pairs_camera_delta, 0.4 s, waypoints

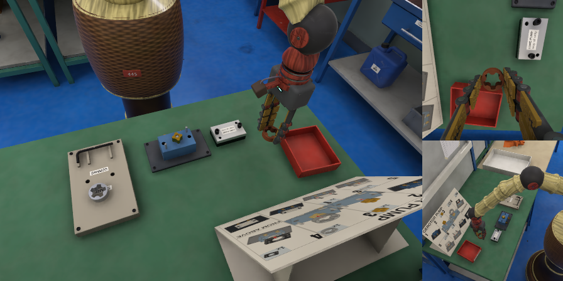R 159 -27 679, -6 60 80, -44 -73 52, 42. Base. Camera 619, 5 -60 -80

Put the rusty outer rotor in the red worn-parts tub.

position x=+123 y=+15 z=+23 rotation rx=+0.4 ry=-5.3 rz=-7.7 grip=-9 | base forward=+0 left=+0 turn_left=+0.0
